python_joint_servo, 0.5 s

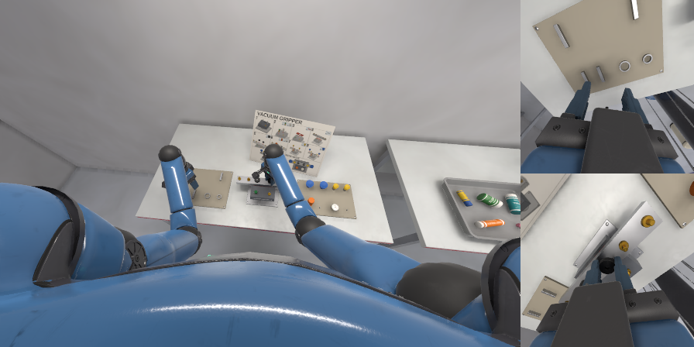R joints -26 23 76 0 -99 66, 525 -1 116, 0 0 -100, -64 -77 0, 27. L joints 24 10 99 0 -109 -54, 457 383 143, 0 0 -100, -50 -87 0, 59. Torso joints 834. Base. Head 6 59. Camera 97 7 894, 51 5 -86, 10 -99 0
right.servo_j([-0.449, 0.397, 1.327, 0.000, -1.722, 1.145])
right.gripper.move(0.027)
left.servo_j([0.417, 0.176, 1.727, -0.002, -1.901, -0.939])
left.gripper.move(0.059)
torso.move(0.834)
base.move(0.000, 0.000, 0.000)
head.move(0.103, 1.033)

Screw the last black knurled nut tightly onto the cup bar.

right.servo_j([-0.446, 0.401, 1.319, 0.002, -1.725, 2.173])
right.gripper.move(0.000)
